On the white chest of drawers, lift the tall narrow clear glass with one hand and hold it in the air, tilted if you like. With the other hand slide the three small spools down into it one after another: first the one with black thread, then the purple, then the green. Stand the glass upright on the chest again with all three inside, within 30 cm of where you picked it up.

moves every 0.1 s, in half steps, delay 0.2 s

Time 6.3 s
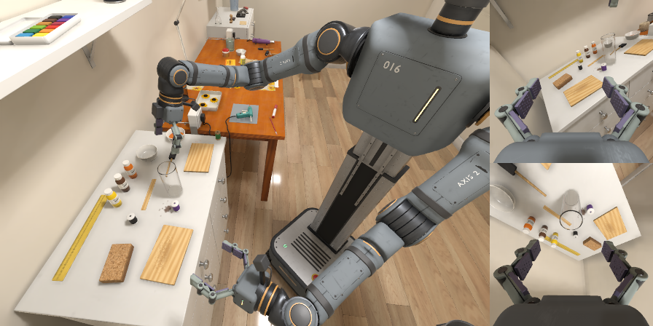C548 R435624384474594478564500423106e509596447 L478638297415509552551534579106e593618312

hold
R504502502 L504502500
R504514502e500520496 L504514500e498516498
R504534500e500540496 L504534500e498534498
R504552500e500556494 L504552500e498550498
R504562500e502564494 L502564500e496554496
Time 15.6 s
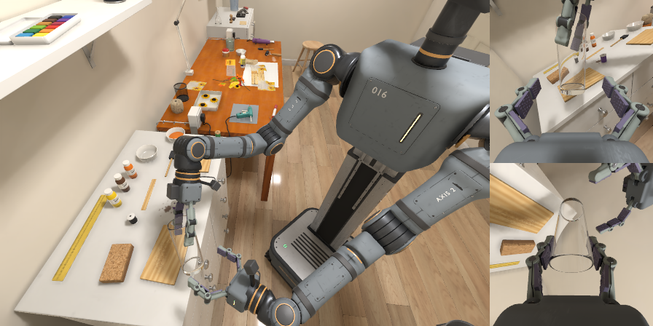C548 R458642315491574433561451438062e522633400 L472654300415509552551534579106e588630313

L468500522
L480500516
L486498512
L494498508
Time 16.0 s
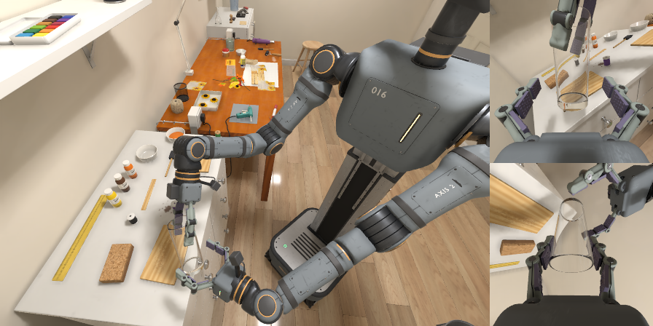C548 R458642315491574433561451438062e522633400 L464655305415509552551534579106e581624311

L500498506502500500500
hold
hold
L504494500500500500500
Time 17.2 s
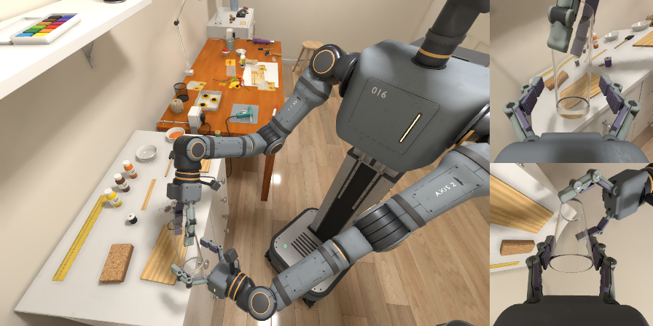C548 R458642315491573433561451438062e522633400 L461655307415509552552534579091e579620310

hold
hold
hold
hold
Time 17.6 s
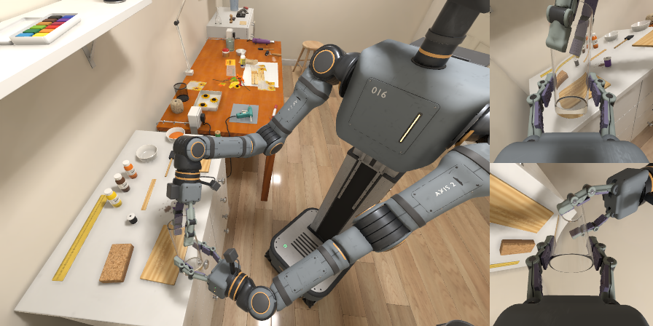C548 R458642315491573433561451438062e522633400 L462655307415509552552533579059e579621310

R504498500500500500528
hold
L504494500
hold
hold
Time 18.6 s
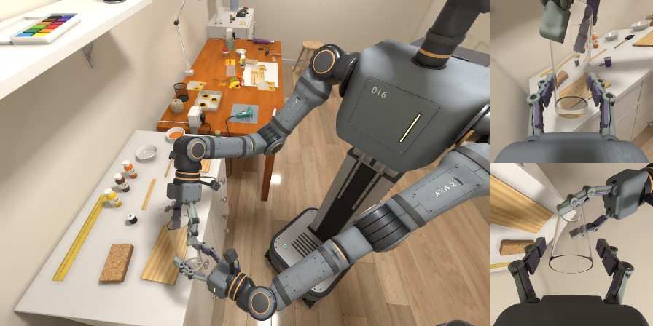C548 R458642315491573433561451438090e522633400 L461655306415509552552533579059e579620310

R486440576504500508500
R456452588506498516500
R428476592510498524500
R406500588512498530500
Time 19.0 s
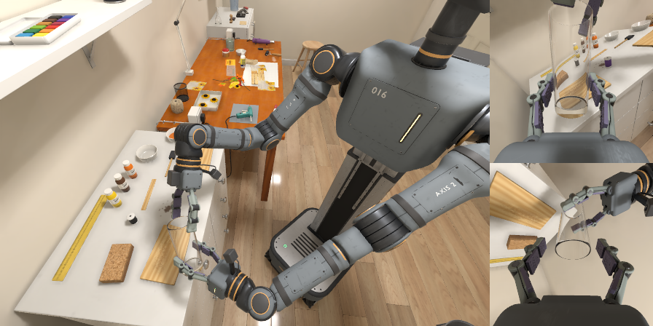C548 R458635322490574433561452438090e519632407 L461655306415509552552533579059e579620310

R396522581514498532500
R394538575512498534500
R396552571512498534500
R400564567512498534500
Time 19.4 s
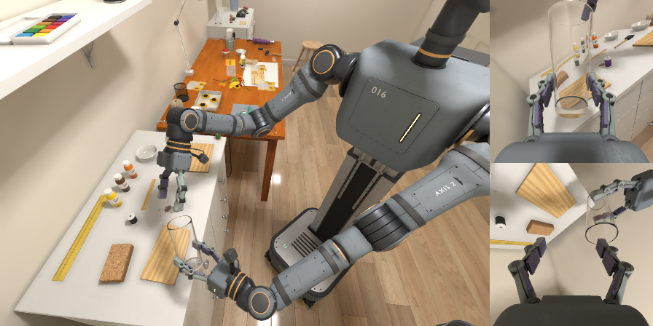C548 R445634335481575437568464436090e513627418 L461655307415509552552534579059e579620310

R404574566512500532500
R408582564512500530500
R414584560512500530500
R422582556512500528500
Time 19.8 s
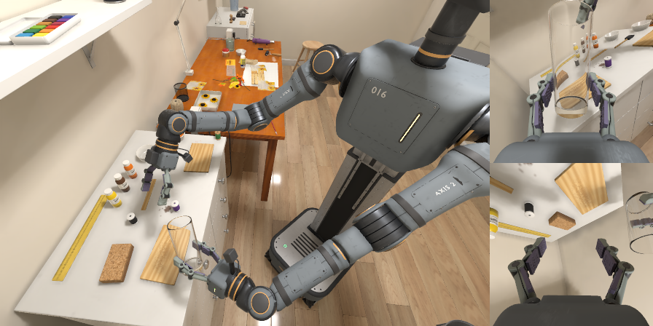C548 R429643346469574441574480436090e511625423 L461655307415509552552534579059e579620310

R434572548510500524500
R448560538508502520500
R464542526506502514500
hold
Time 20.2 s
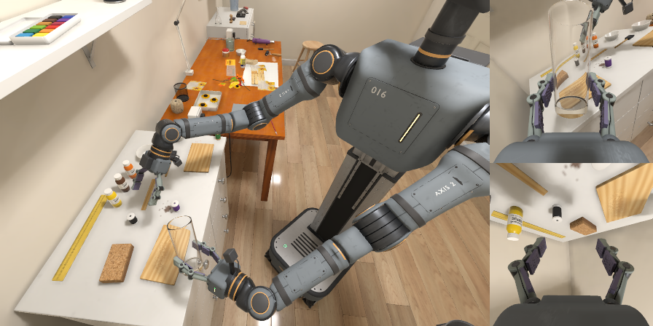C548 R415656354459572444576494436090e510624424 L461655307415509552552533579059e579620310

R494508506
hold
hold
hold
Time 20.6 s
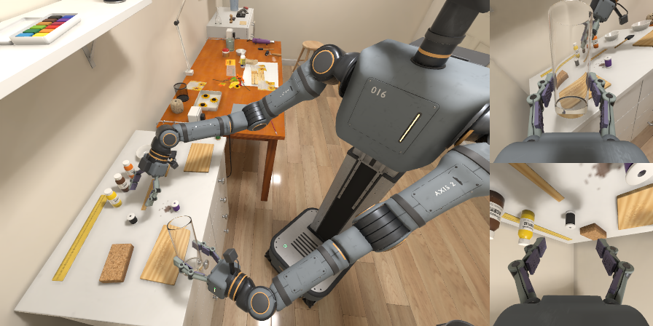C548 R410661358455571446576500435090e510624423 L461655307415509552552533579059e579620310

R492510490500500502472
R482524478
R472540466
R468548458
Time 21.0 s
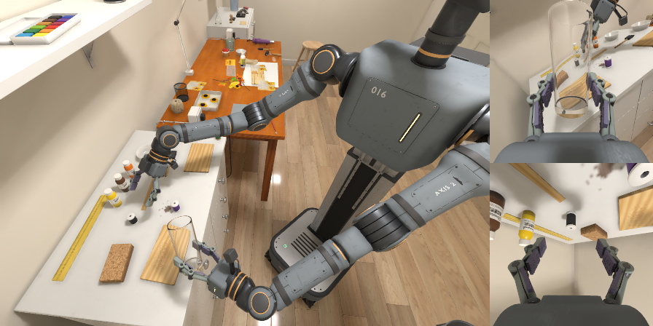C548 R409662357454571447576500435090e510624422 L461655307415509552552534579059e579620310

R468546458
R474540464
R482530472500500502500
R488522478
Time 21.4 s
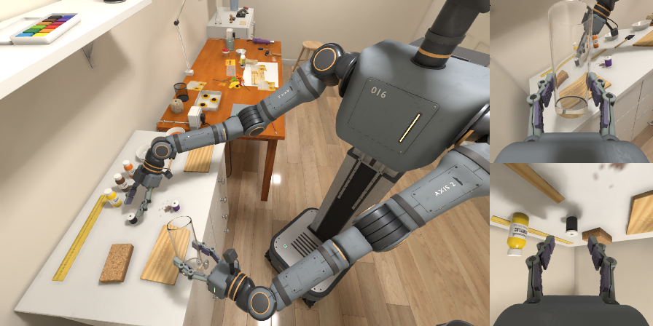C548 R404670351454571446576500435062e507621412 L461655306415509552552533579059e579620310

R492514484
R496508488
hold
hold
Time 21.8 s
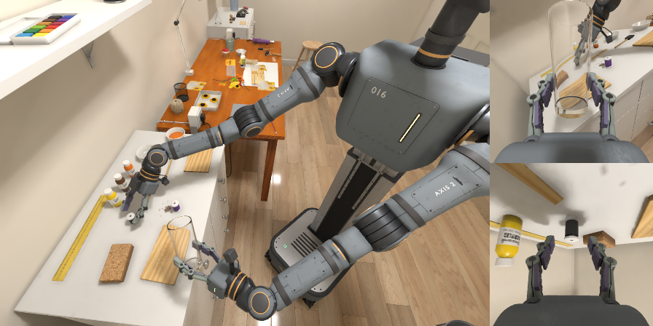C548 R401674348454570446577500436062e503616404 L461655307415509552552534579059e579620310

hold
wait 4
R508494502
hold
hold
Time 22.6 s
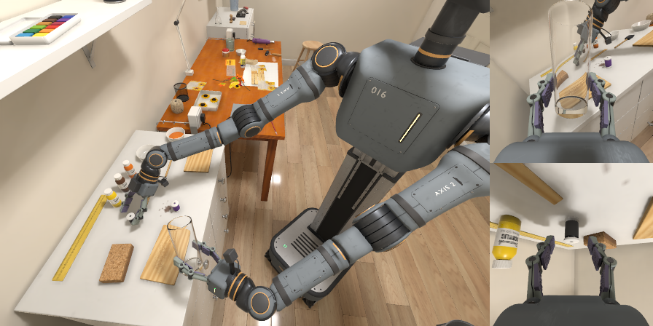C548 R400675347454571446576501435062e502615403 L461655306415509552552533579059e579620310

hold
hold
R506496500500500500460
hold
hold
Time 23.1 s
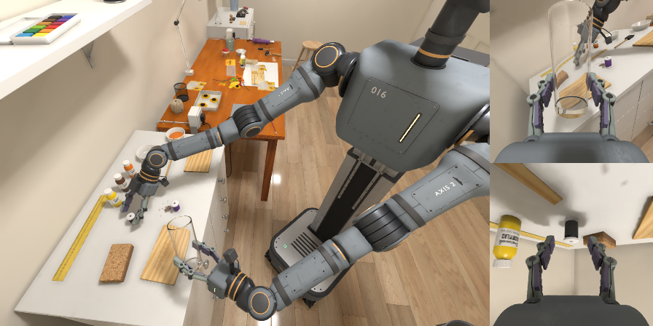C548 R401674347454571446576501435062e503615403 L461655306415509552552534579059e579620310

hold
hold
hold
hold
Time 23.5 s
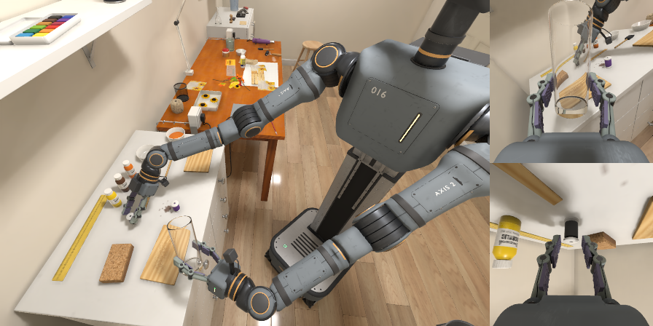C548 R401675347454571446576500435032e503615403 L461655306415509552552534579059e579620310

hold
R504492500500500500493
R504476502
R506456500
R512430500496498500500
R524408496494496500504
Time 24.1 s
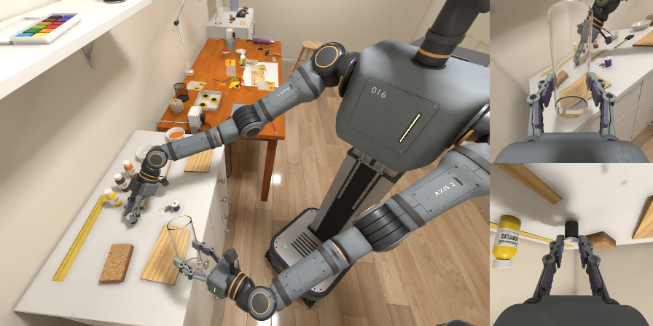C548 R401674347454571446576500435027e503615403 L461655307415509552552533579059e579620310

R546394488486492498500
R570392476480486496500
R590396470474482496500
R602402465470478494500
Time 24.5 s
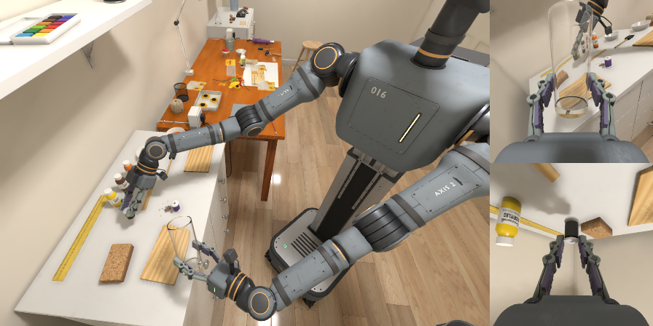C548 R403662346455569444577499436026e505619409 L461655307415509552552533579059e579620310

R608408463468476494500
R612410461466476494500
R614412461466476492500
R614412461466476492500
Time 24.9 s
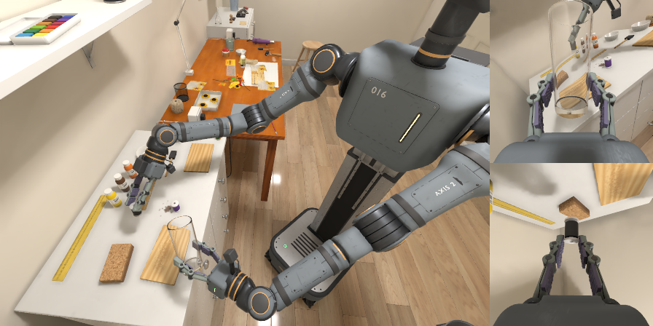C548 R416647342462562431582489444026e510624419 L461655307415509552552534579059e579620310

R614412461466474492500
R614414461466474494500
R608418465468476494500
R600424469470478494500
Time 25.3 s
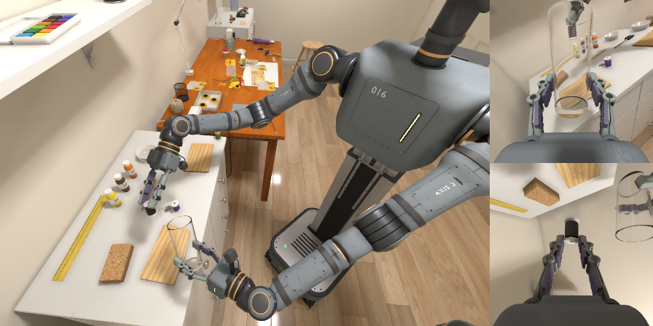C548 R433634336473550418587477457026e514626429 L461655307415509552552534579059e579620310

R582436474474482496500
R564448478480486496500
R542466486486490498500
hold
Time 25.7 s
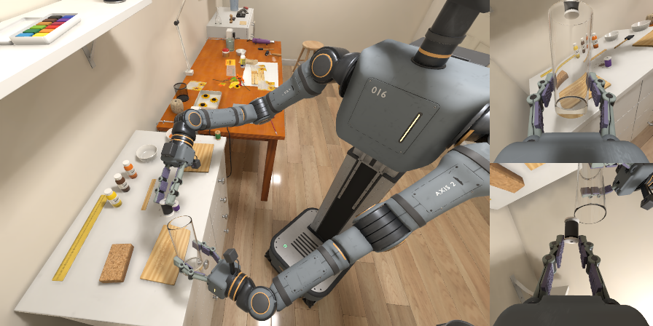C548 R449623331484537408591469472026e516626435 L461655307415509552552534579059e579620310

hold
hold
hold
hold
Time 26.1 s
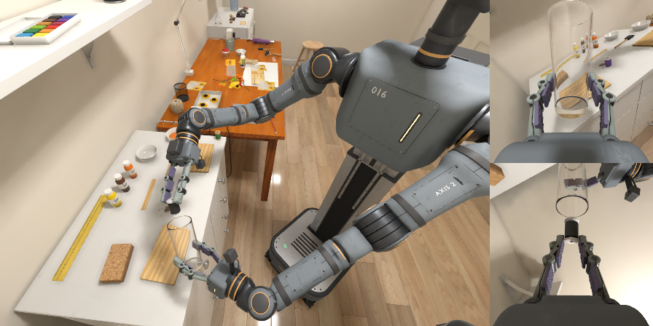C548 R453619329488531406591466477026e517626436 L461655306415509552552533579059e579620310

hold
hold
R502498500
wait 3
R508510494
R510522486
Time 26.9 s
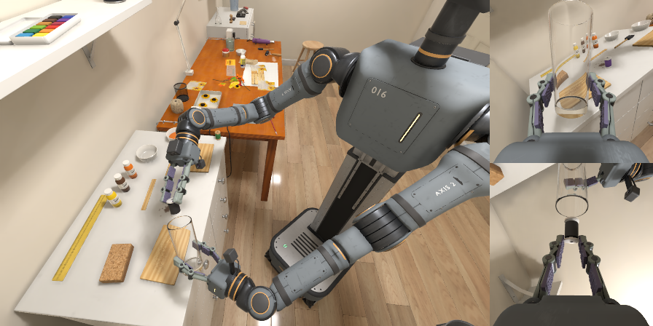C548 R453619329488531406591466478026e517626436 L461655307415509552552533579059e579620310

R514534480
R514540476
R514540476502502500500
R512536480
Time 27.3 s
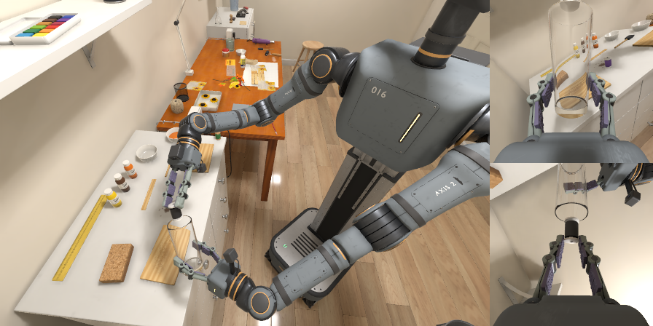C548 R454623327488531406591466478026e518628434 L461655307415509552552534579059e579620310

R510528484
R508520488
R508512492
hold
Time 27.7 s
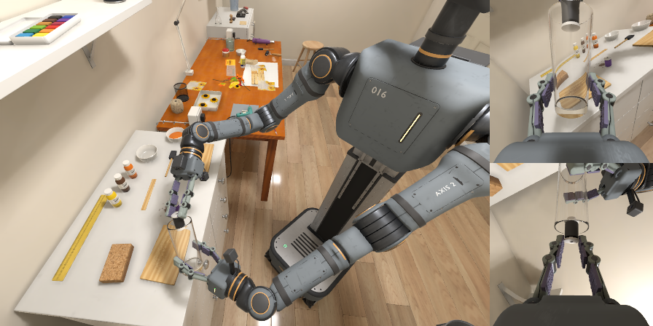C548 R455628324488532406591466477026e521632430 L461655306415509552552533579059e579620310

hold
hold
hold
R502496500500500500535
hold
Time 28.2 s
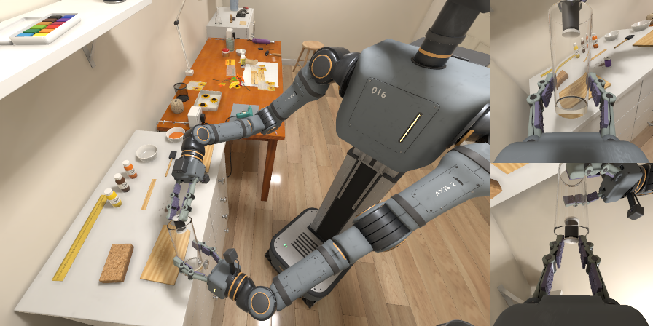C548 R456630323488532406591466477026e522633429 L461655307415509552552534579059e579620310

hold
hold
hold
hold
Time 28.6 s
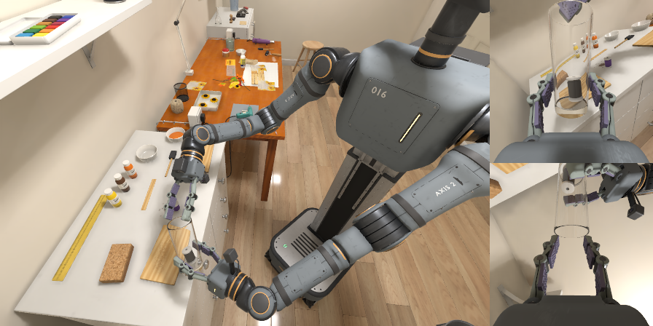C548 R456630323488532406591466477052e522633428 L461655306415509552552533579059e579620310

R502488506
R500472516
R492470538506500502500
R482486566516500504500
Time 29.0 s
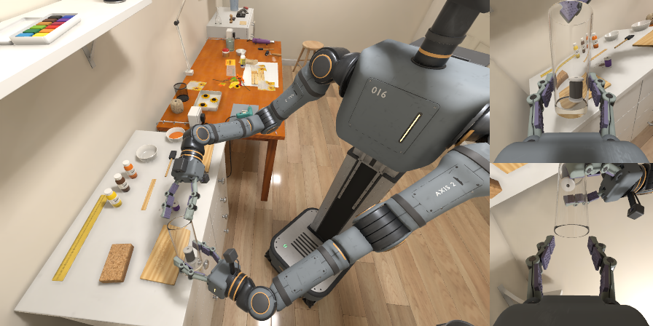C548 R456629323488532406591466477062e522633429 L461655307415509552552533579059e579620310

R472514590530500506500
R465546604540500508500
R463568610546500510500
R465584610550498510500
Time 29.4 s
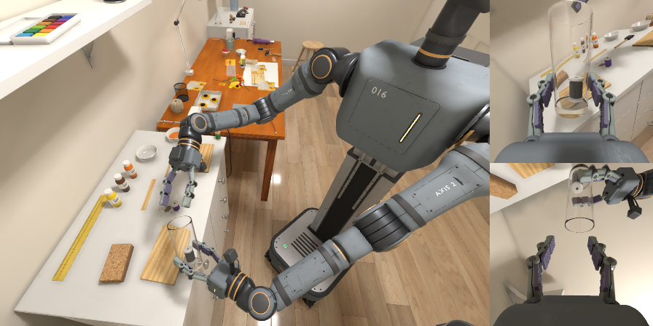C548 R452628333487540409592470474062e518627437 L461655307415509552552534579059e579620310

R465590610550498510500
R465592610552500510500
R467590608550500510500
R469586604548500510500
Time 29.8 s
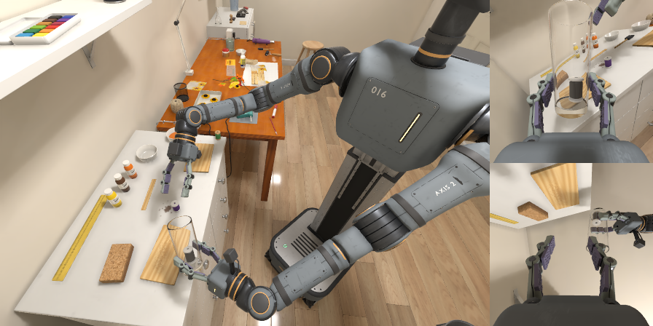C548 R446641350485561422593483468062e516620446 L461655307415509552552533579059e579620310

R474574592542500508500
R480562576534500506500
R488542552526500504500
R494522530
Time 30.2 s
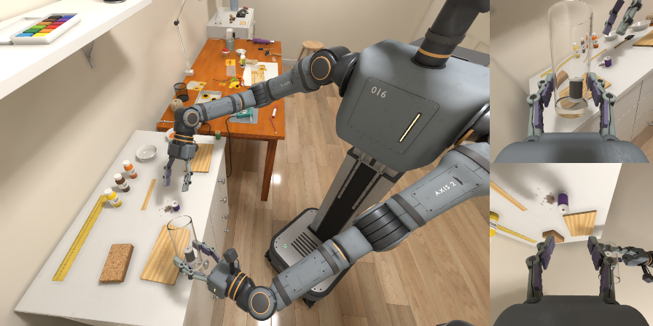C548 R441654365481577439594496466062e516617450 L461655307415509552552534579059e579620310

hold
hold
hold
hold
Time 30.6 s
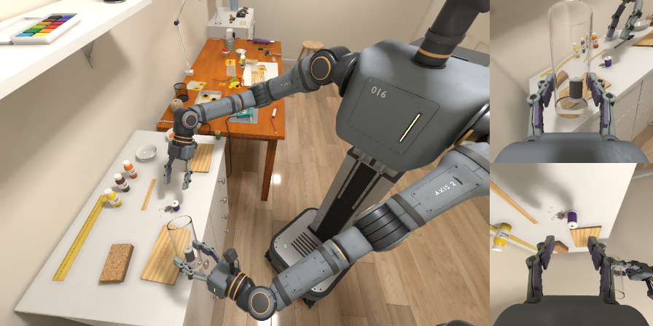C548 R439659370480582446594500466062e516618450 L461655307415509552552533579059e579620310

R502510492
R498524484
R496538474
R494548468
R494548466
